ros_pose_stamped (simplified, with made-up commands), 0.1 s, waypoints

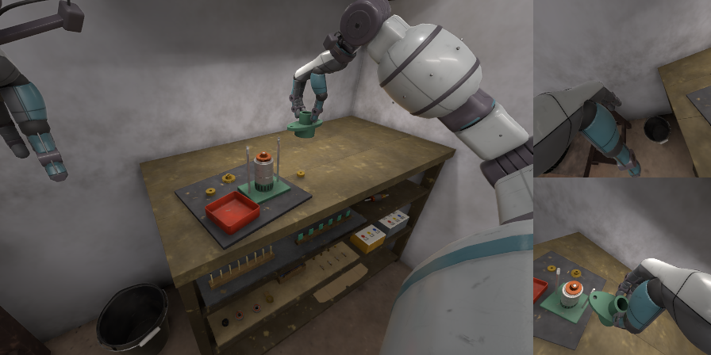R 551 -667 255, 2 0 -100, 96 -27 2, 30, tips 21 28 153, 34 80 155, 9 78 154. L 721 -110 282, 0 0 -100, -100 0 0, 119, tips 22 14 152, 30 -130 154, 6 -130 154. Camera 233 -71 449, 52 -67 -53, -79 -61 0
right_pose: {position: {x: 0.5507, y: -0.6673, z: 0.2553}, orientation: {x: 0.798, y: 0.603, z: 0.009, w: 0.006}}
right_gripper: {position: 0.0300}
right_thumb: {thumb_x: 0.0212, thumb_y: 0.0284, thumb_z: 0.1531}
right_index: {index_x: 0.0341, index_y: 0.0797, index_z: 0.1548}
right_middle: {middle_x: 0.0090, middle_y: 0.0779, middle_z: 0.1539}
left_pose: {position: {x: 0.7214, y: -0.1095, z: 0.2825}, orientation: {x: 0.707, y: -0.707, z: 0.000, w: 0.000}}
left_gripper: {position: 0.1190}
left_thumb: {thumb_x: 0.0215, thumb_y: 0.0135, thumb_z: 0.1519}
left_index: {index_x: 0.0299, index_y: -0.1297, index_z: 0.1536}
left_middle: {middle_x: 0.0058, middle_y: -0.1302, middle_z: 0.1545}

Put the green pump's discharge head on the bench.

right_pose: {position: {x: 0.5316, y: -0.6953, z: 0.2205}, orientation: {x: 0.798, y: 0.603, z: 0.006, w: 0.007}}
right_gripper: {position: 0.0157}
right_thumb: {thumb_x: 0.0244, thumb_y: 0.0591, thumb_z: 0.1441}
right_index: {index_x: 0.0311, index_y: 0.0619, index_z: 0.1488}
right_middle: {middle_x: 0.0082, middle_y: 0.0661, middle_z: 0.1486}
left_pose: {position: {x: 0.7214, y: -0.1093, z: 0.2825}, orientation: {x: 0.707, y: -0.707, z: 0.000, w: 0.000}}
